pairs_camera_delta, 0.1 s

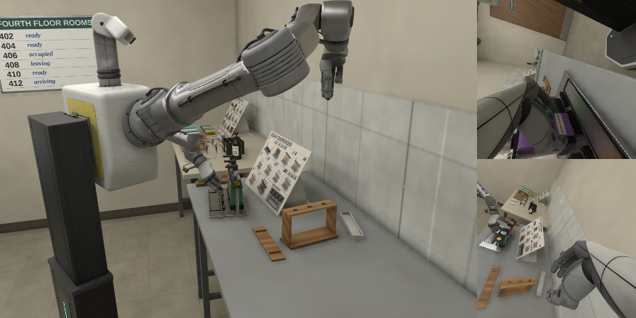R 261 -192 1108, 2 96 29, 23 -29 93, 32, tips 15 26 134, 26 74 135, 7 75 136, -11 44 71. L -80 145 1705, 66 71 25, -12 -23 97, 29, tips 13 -19 134, 17 -79 135, 7 -49 67, -11 -46 60. Base. Camera 1550, -3 -95 -30

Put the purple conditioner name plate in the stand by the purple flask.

R: grip=+1 thumb thumb_x=+0 thumb_y=+0 thumb_z=+0 ring ring_x=+0 ring_y=+1 ring_z=-1 | L: position x=-1 y=+3 z=+0 rotation rx=+0.1 ry=+0.1 rz=-0.4 grip=-15 thumb thumb_x=-2 thumb_y=-19 thumb_z=-4 index index_x=+1 index_y=+17 index_z=-4 middle middle_x=+0 middle_y=+0 middle_z=+0 ring ring_x=+0 ring_y=+1 ring_z=+1 | base forward=+0 left=+0 turn_left=+0.0
